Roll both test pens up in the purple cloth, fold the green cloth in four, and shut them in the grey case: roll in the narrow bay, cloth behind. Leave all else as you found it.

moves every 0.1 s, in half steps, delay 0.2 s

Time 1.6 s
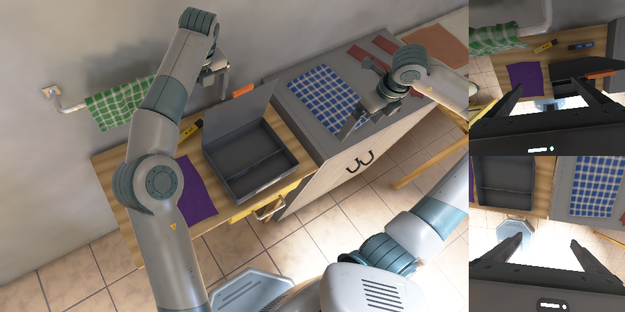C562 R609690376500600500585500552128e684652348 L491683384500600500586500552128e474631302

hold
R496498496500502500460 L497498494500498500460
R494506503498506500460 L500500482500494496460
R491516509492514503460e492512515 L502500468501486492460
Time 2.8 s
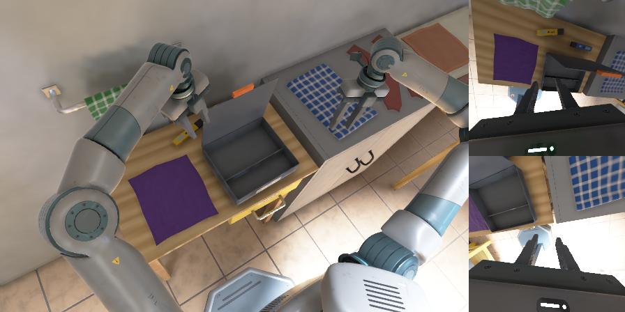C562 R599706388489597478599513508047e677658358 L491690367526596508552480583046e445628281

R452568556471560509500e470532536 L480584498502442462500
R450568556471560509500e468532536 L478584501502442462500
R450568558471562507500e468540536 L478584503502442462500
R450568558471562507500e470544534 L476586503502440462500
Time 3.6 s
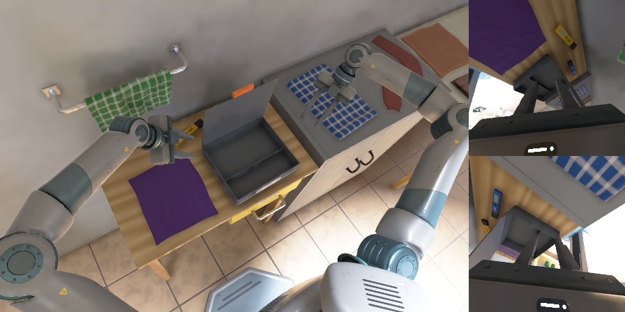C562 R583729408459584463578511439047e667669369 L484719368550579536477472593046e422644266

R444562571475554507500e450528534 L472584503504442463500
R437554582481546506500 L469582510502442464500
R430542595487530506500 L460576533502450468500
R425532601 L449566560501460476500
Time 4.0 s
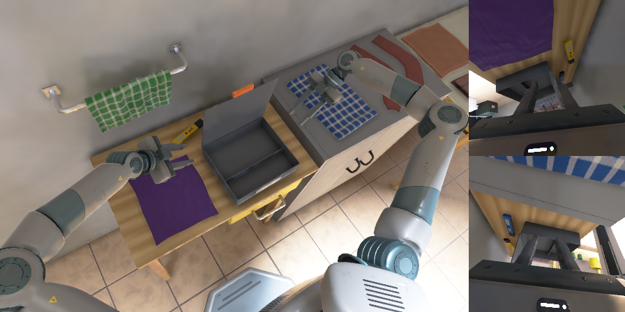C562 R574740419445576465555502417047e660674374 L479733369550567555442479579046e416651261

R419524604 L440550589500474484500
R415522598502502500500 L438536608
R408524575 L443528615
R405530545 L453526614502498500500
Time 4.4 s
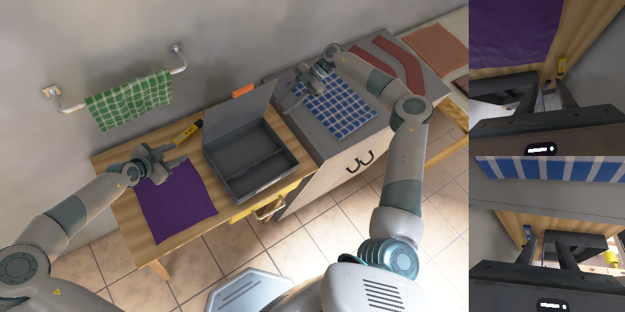C562 R562746437442574466549499413047e638679383 L470743382547562563427487567046e414664266

R404532509 L485536596
R412532484e433516510 L517546577
R424528472 L540548552
R440524473 L544540535
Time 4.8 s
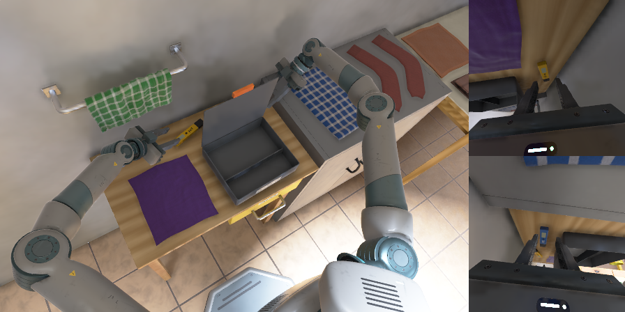C562 R546751442442574467549500413047e621685387 L466749399547561563427487567046e418677278

R461514480 L530526519
R480506486 L517514506
hold
hold
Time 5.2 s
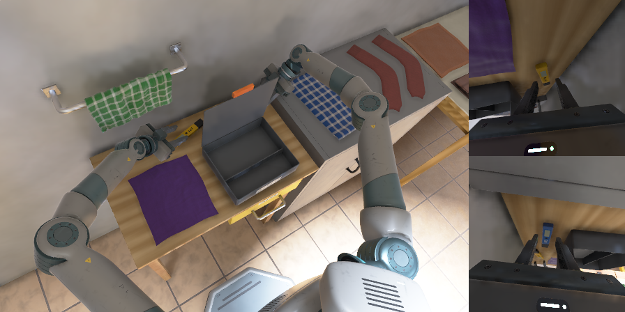C562 R538755439442575467549500413047e618685387 L472755404547561564427486566046e422681284

R500496496
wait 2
L500496496
R499496494
R501494492 L499494494
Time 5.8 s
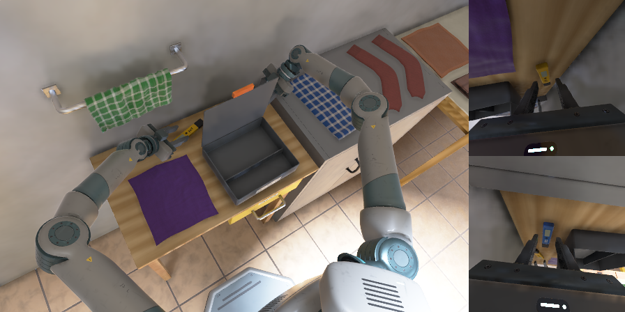C562 R538755439442575467549500413047e618685387 L472755404546561564427486566046e422681284

hold
hold
hold
R500498498
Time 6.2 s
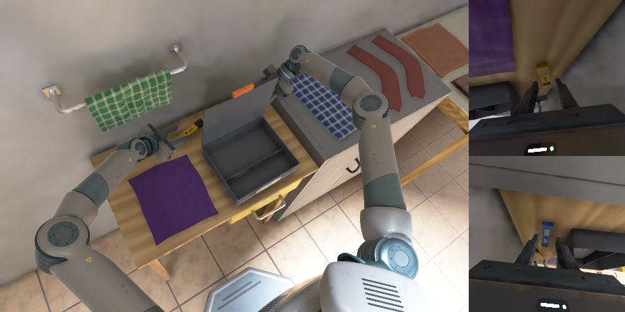C562 R538754438442575467549500413047e619684387 L472755404546561564426486566046e422681283

hold
R491502493 L506502501
R480510486500496500500 L513512507500502500500
R467520480500494500500 L520520516
R461528476500494500500 L523526522e524528529
R461532476 L523526526e526530531
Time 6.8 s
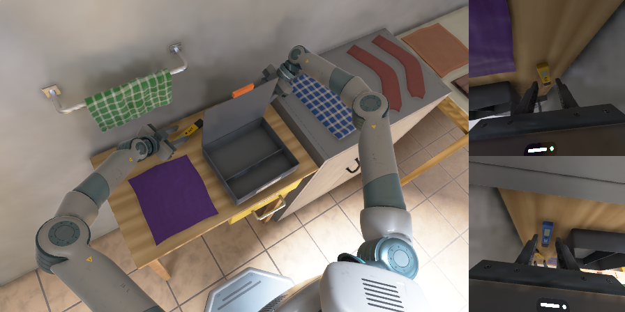C562 R537755437442574467550500413047e617685387 L473756405547561564427486567046e423682285

R467532478 L523524524e526528529
R478526482 L516516518e521522522
R486514487
L502504502
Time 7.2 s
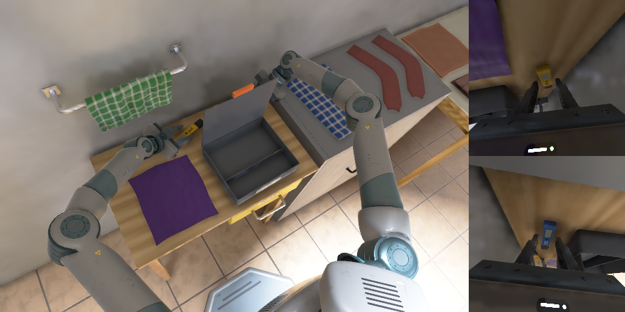C562 R531761434443574465552500414047e614688388 L477760409547561564427486567046e427686290

hold
hold
hold
R500498496500500500478 L502498498500500500478
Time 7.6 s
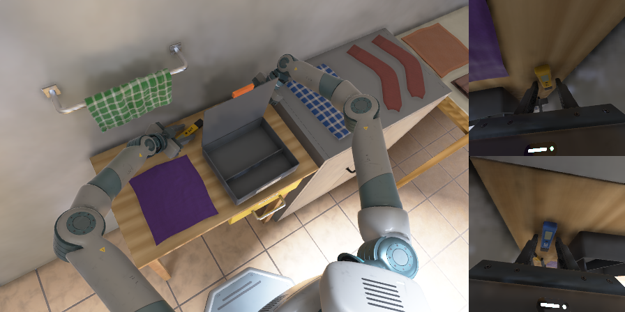C562 R529763433443574465552500414047e614688388 L477761410547561564427486567046e428686290

hold
hold
L500496496
R502494498 L497494494
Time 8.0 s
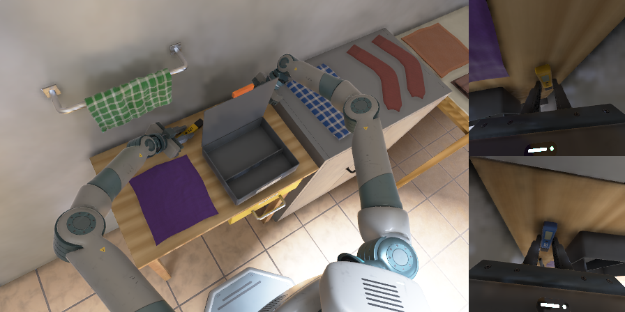C562 R529763433443574465552500414029e614688388 L477761410547561564427486567029e428686291

R508478501 L490484483
R519458508 L478470470
R532434514 L466454454
R544422519500504500500 L459442440
R565422527500514500500 L454438435
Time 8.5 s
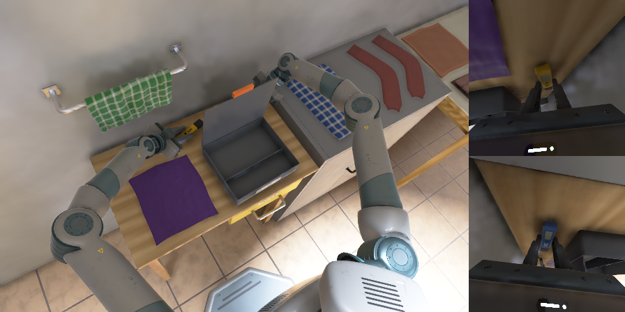C562 R531759434443574465552500414029e615686388 L475759408547561564427486567029e425683287

R585428537500526500500e573462488 L454436431500502500500
R604440542500536502500e597464483 L457440426500504500500
R616448543500544502500e610464477 L462446416500506500500
R622456530500546500500 L476464398500512500500
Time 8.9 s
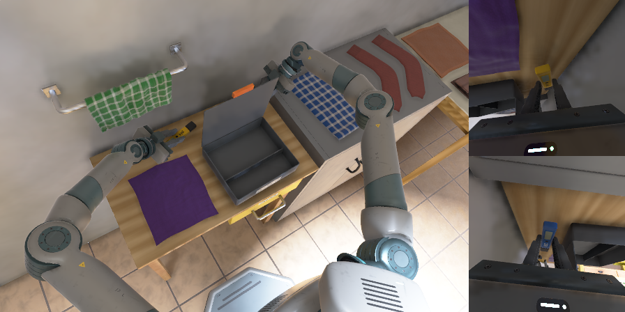C562 R542747440440575471544500410029e627679386 L468749398547561564427486567029e417675275

R626460512500546500500 L492486378500518500500
R622466476500540500500 L508506362500524500500
R614472443500534500500e660498423 L515516355500528498500e457526406
R601482412498526500500e657514413 L521520353500530498500e460534402
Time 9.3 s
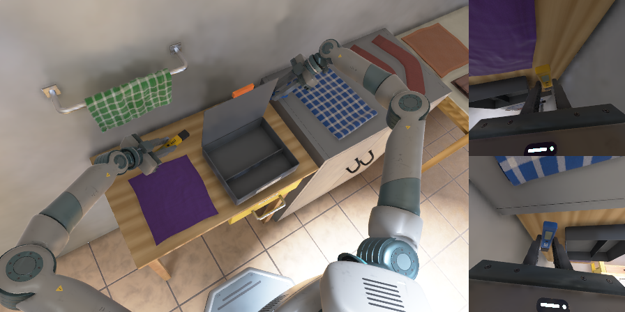C562 R562740445434574487519500402029e651674378 L464744381551561561432486572029e410673260

R586486393498520500500e646534409 L521524353500530498500e467536407
R567490380498516500500 L520530357500528500500
R546492374500510500500 L517536369500526500500
R503492373500502500500 L513548406500520500500
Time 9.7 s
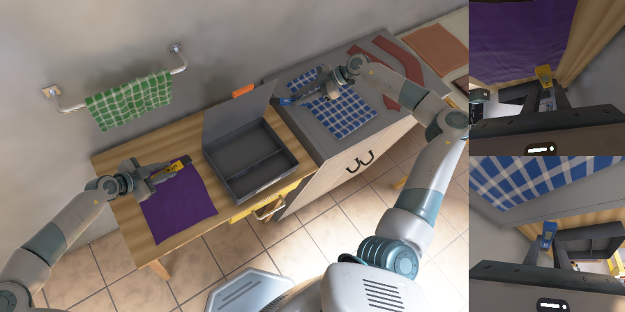C562 R579738432433574498503500400029e677677363 L468748357560561552444486581029e403677243

R462494380500494502500 L508558447
R440496402498490500500 L503558477
R441498426498488500500 L499548494
R460498454 L500528496
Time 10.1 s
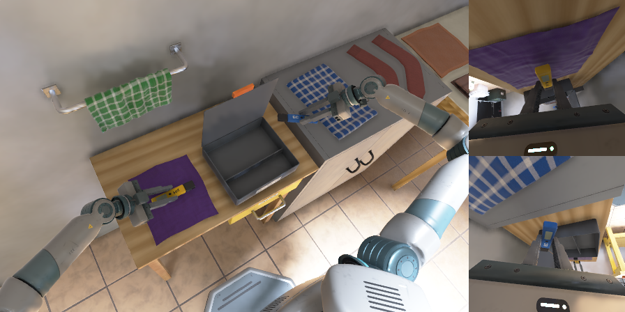C562 R579737412433574500501501400029e687682354 L470756343565561546453485587029e401684237

hold
hold
hold
hold
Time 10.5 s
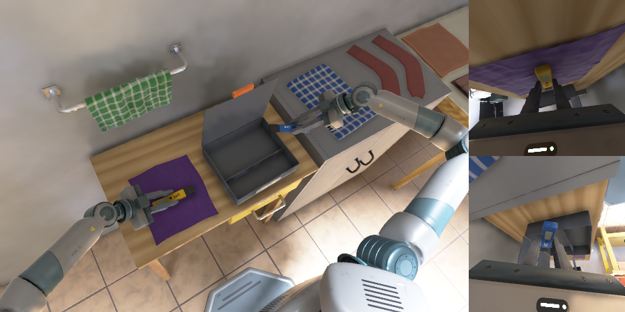C562 R573737404433574496506500400029e686681355 L470761342565561545453486587029e401686237

hold
hold
L500498498500500500515
hold
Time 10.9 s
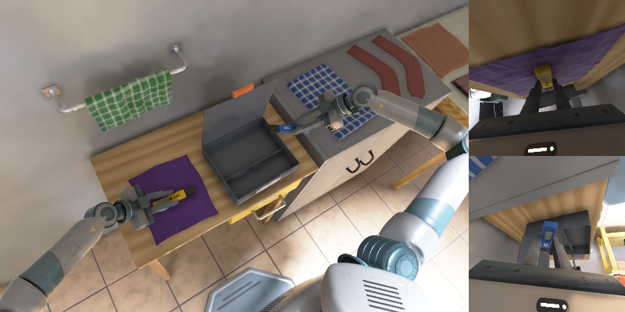C562 R573737404433574496506500400029e686681355 L470761342565561545453486587029e401686237

hold
hold
R498496496 L500496496
R482496486500498500500 L493482493
R463498472500496500500e480484518 L484464486
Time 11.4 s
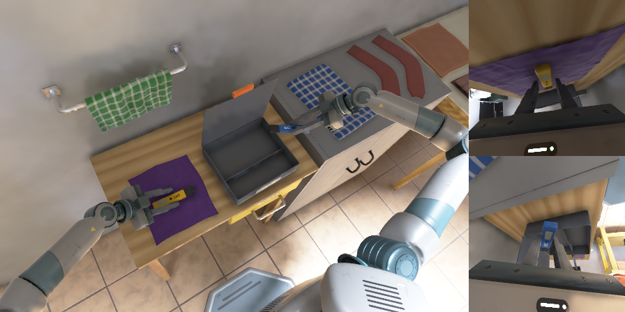C562 R573737404433574496506500400029e686681355 L470761342565561545453486587044e401686237

R434498453500490500500e467476530 L469446473494500505500
R410498436500488500500e448464542 L453438457489498513500
R395498424500484500500 L434438437481498524500e505406455
R386498419500484500500 L420444421474498533500e508404449
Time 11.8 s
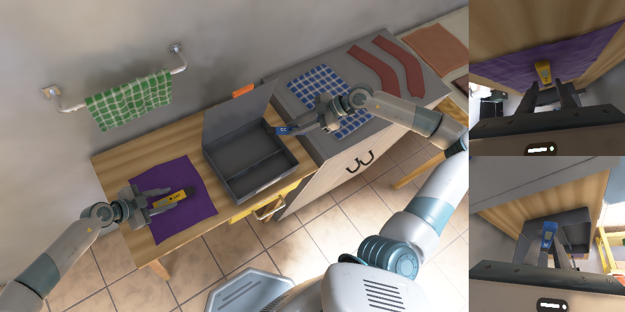C562 R566737400433574494509500400029e682678359 L467755340564563544453486587044e401680233

R384498417500484502500 L411446412468496538500e508424445
R384498417500484502500 L407450406465496542500e508440449
R384498417500484502500 L404450404465496544500e509450455
R384498417500482502500 L404450404465496544500e508462461
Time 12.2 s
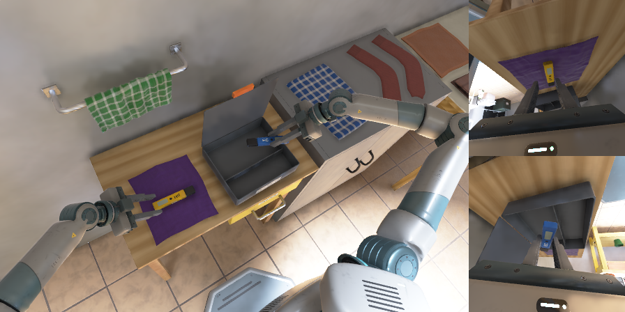C562 R548737387434574488518500402029e669671368 L454746328551578535453491588044e402667223

R384498417500482502500 L405450406465496544500
R384498417500482500500 L411450412466496540500
R386498417500484500500 L427456426472498533500
R386498419500484502500 L445466444479498527500
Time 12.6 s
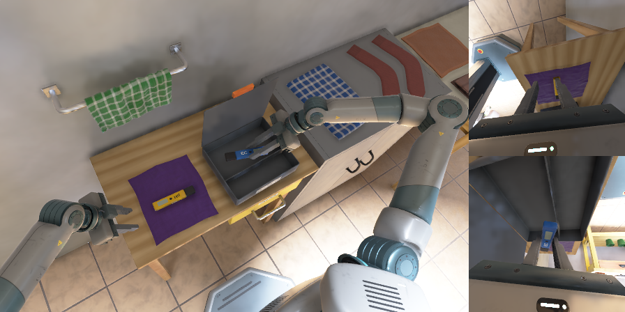C562 R528737374436574482527500404029e651664376 L439738312529594520453496588044e404661216

R384504421500484502500 L468480465
R383508425500484502500e354480525 L486490482493500509500
R381516431500486502500e351488519 L495496493
R382524435500486500500
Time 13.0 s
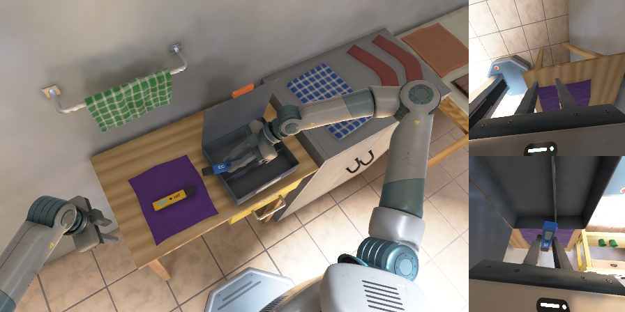C562 R509738361438574476536500407029e628660382 L430733304516598510452499588044e405657214

R381532443500488502500
R383536449500488502500
R392546456500490502500 L504498500
R405552463500492502500
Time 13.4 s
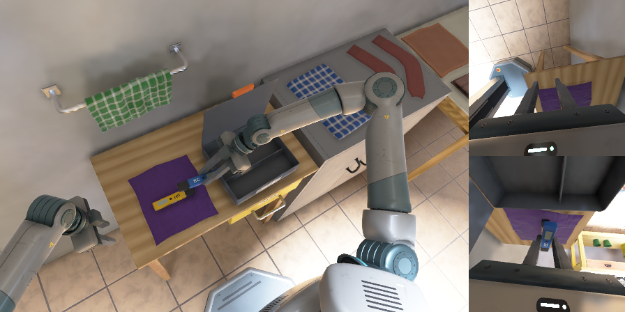C562 R489742350440574471544500410029e604661384 L429733303515598508452500588044e405657214

R437556475
R468552486500498502500
R491538495e478520501
Re486512500
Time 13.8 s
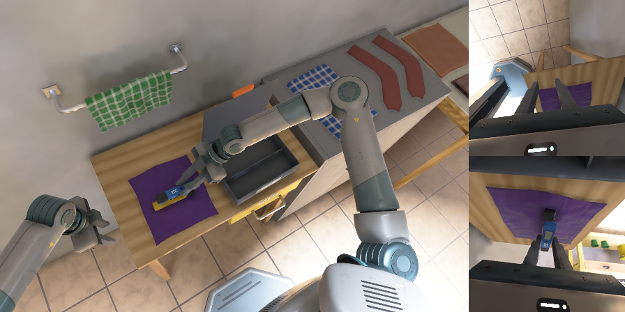C562 R474751344441574468548500412029e589667384 L429733303515598508452500588044e405657214

hold
hold
hold
hold
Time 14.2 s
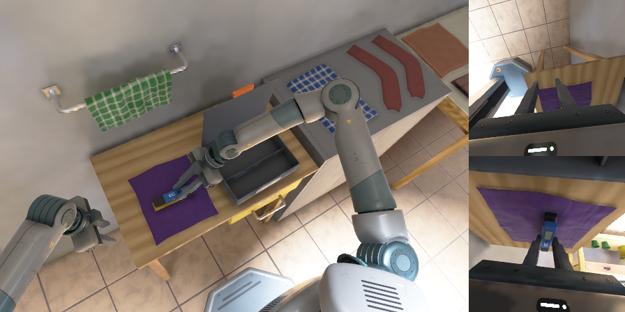C562 R473755344441574468548500412029e588668383 L429733304515598508452500588044e405657214

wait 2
R506496501 L506498499
L506498501
R506498501
hold
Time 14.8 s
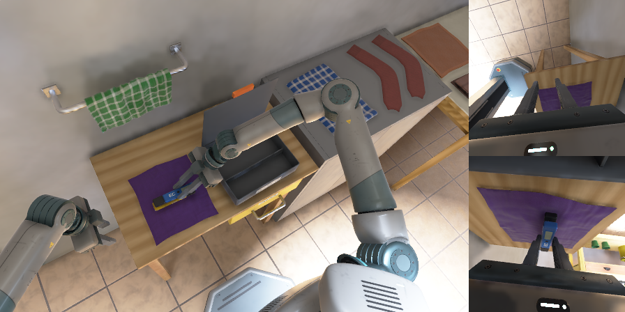C562 R473755345441574468548500412029e588668383 L430733304515598508452500588044e405657214

R504498500
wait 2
R498504496
R495512494
R495518493
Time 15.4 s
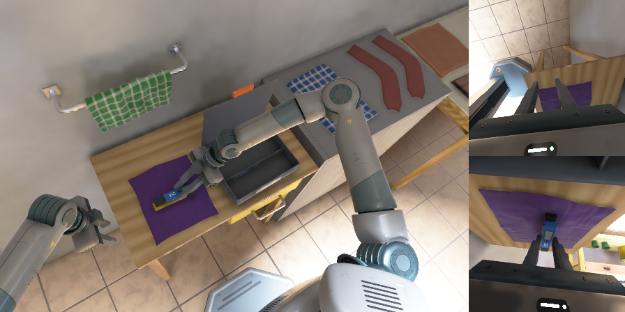C562 R474755345441574468548500412029e588668384 L430733304515598508452500588044e405657215

R498518496
R502512498
hold
hold
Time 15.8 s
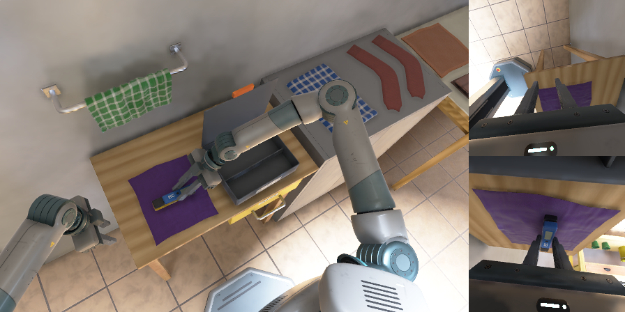C562 R472758344441574468548500412029e586669383 L430733304515598508452500588044e405657215

hold
hold
R502498500500500500516 L502498498500500500476
hold
hold
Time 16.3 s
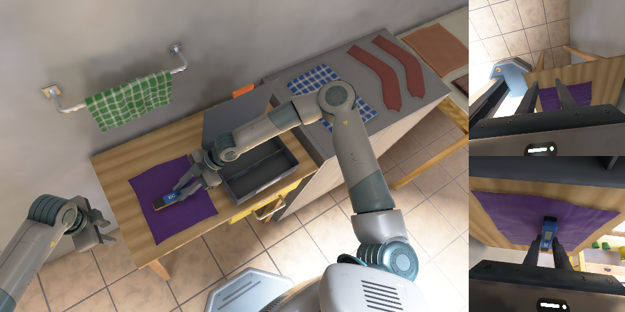C562 R473758344441574468548500412033e586669383 L430733304515598508452500588044e405657215

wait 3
R506488499
R510472503
R521456506504500496500
R531448506507500489500 L504496500
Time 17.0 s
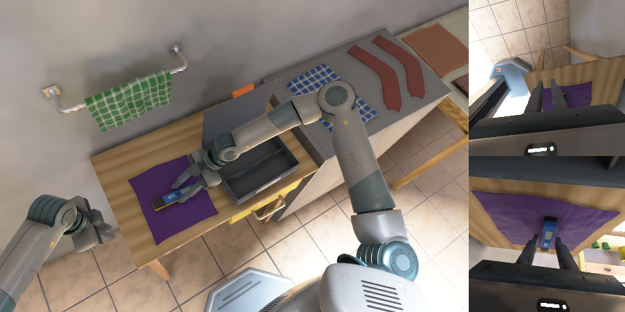C562 R473758344441574468548500412045e587669384 L430733304515598508452500588020e405657214

R543452503513498476500 L510502503
R550468498520498461500 L525514509
R556482496527498451500 L542530517502500498500e502496538
R560490495530500444500 L561546525
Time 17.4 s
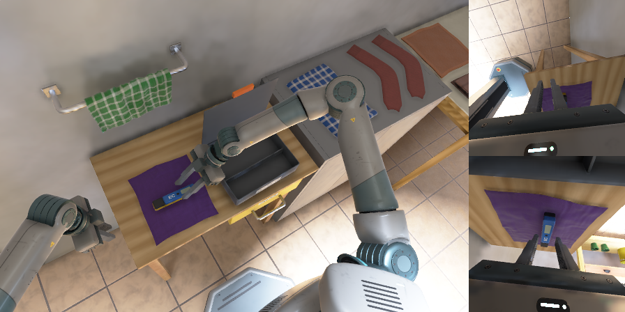C562 R478750345447580471548500412045e588658381 L430733304515598508452500588020e405657215

R564492495532500442500 L574556532502500496500
R566490496534500442500e408412422 L585560535502500496500
R565496490530500446500e411428424 L587562536504500496500
R560510481525500455500 L587562536504500496500
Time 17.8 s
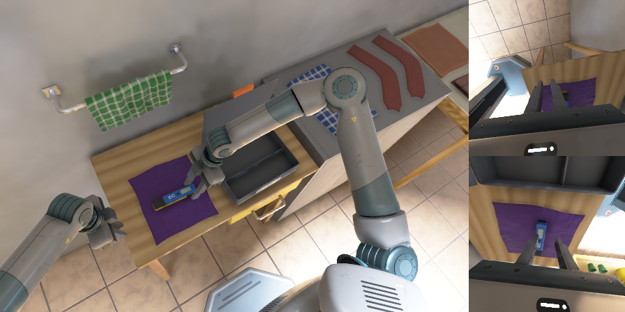C562 R487749344475596485548499413045e575641370 L440741308517598509452500588020e405657224

R551526472518500468500 L580558531504500496500
R539538467 L569548526
R527534473 L551534520
L529516511502500498500
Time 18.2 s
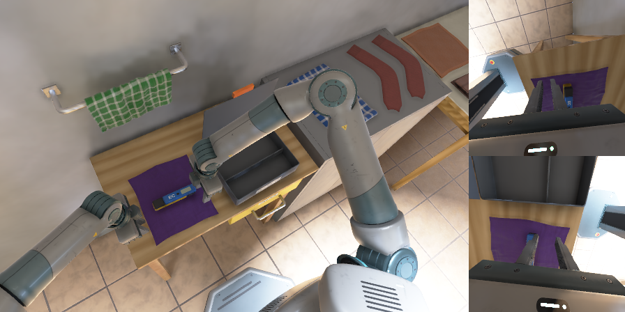C562 R496751341498600499548500412045e564634361 L453751314519598510452500588020e406659236

R509508491 L515506504
hold
hold
hold
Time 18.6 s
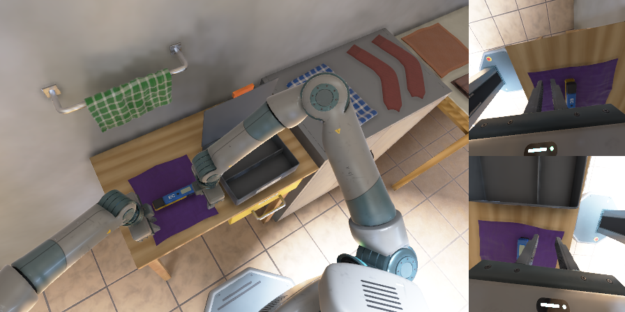C562 R498755339500600500548500412045e562635360 L458755316520597510452500588020e406660239

hold
R502498500
hold
R500498500
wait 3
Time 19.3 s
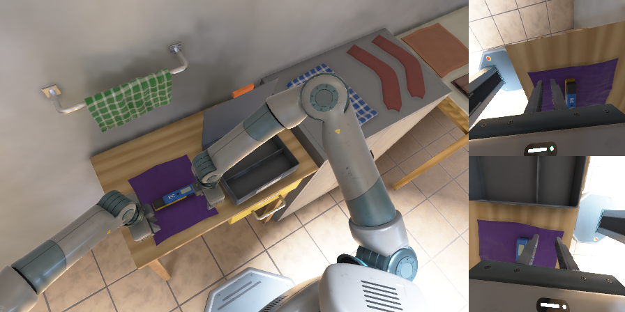C562 R498755339500600500548500413045e562635360 L458755316520597511452500588020e406660239

R509512487500500500479 L509510487500500502503
R515528474 L513522474e491530493
R520544461 L518538464
R519550459 L520546461
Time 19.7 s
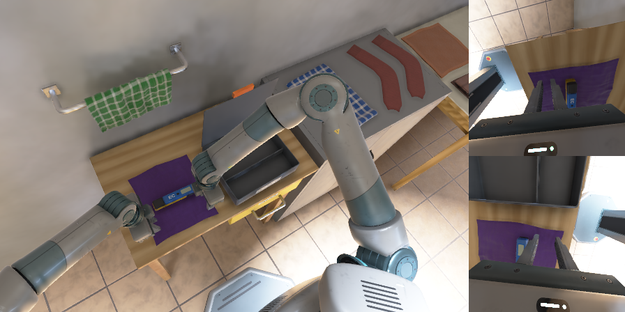C562 R499757337500600500548500413024e561635359 L458756315519598511452500588023e406661238

R515550470500502500500 L517544472
R510542483e481530508 L512538482
R507526493 L507524493
hold
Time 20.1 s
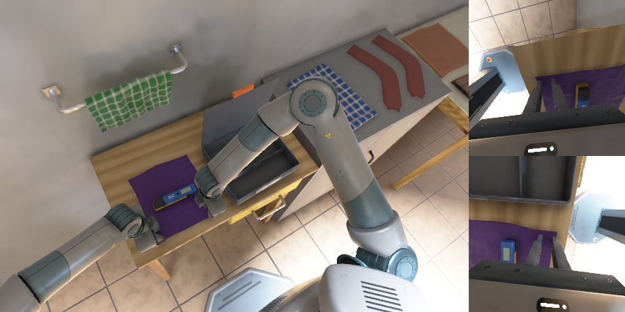C562 R501765332501600500548500412024e556638358 L461764310519598511452500588023e404666237

hold
hold
R502508502500500500495 L500506502500500500495
R501504506 L498502504
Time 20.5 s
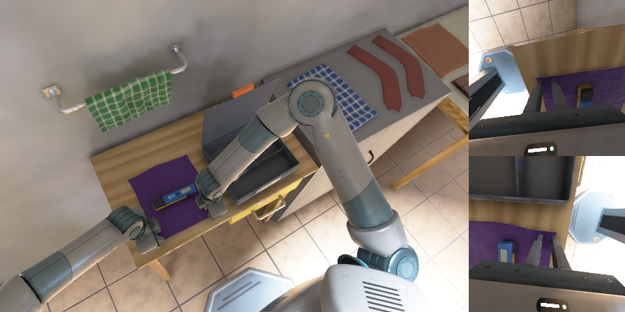C562 R501765332500600500548500412023e556639359 L461764310519598511452500588023e404667237

R499504510500500500495 L497502508500498500495
R497504512 L495502511
R497504512500500500496 L497502510500500500496
R497504510 L497502508
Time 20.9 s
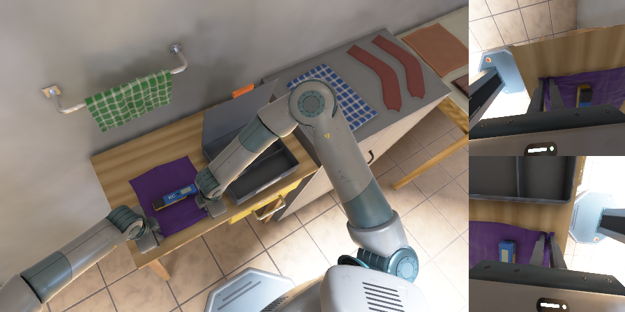C562 R501765333500600500548500412014e557639360 L460764310519598511452500588013e404667238

R499504508502500500497 L499502506500500500497
hold
R500504504500500500497 L500502502500500500497
R500502504 L500500502
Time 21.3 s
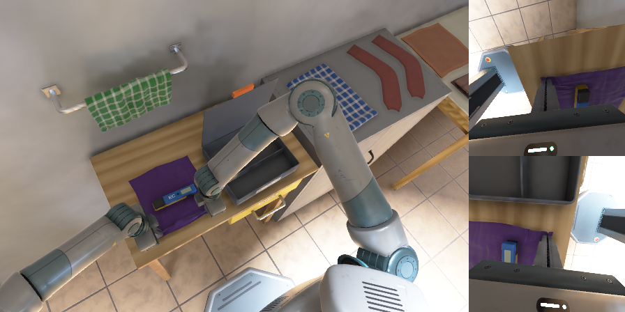C562 R500765334500600500548500412003e557640360 L460764311520597511452500588002e404667238

R501492506 L498490504
R499480508 L497478508500500500505
R499468508 L497468508
R499462508502500500505 L499462508
